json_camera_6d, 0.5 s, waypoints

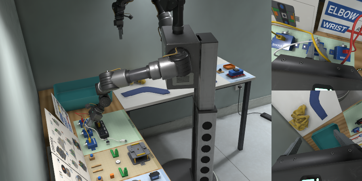R -107 -409 2161, 7 89 46, -1 46 -89, 110. L -306 228 1828, -55 82 17, -34 -41 85, 15. Base. Camera 1074, -7 -89 -46
{"right": {"position": [-0.107, -0.409, 2.161], "rotation": [0.998, -0.058, -0.036, -0.006, 0.458, -0.889], "gripper": 0.110}, "left": {"position": [-0.306, 0.228, 1.828], "rotation": [-0.759, -0.410, -0.506, -0.344, -0.408, 0.846], "gripper": 0.015}, "base": [0.000, 0.000, 0.000]}

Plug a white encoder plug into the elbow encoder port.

{"right": {"position": [-0.108, -0.409, 2.161], "rotation": [0.998, -0.058, -0.036, -0.006, 0.458, -0.889], "gripper": 0.110}, "left": {"position": [-0.305, 0.237, 1.833], "rotation": [-0.767, -0.404, -0.498, -0.336, -0.408, 0.849], "gripper": 0.000}, "base": [0.000, 0.000, 0.000]}
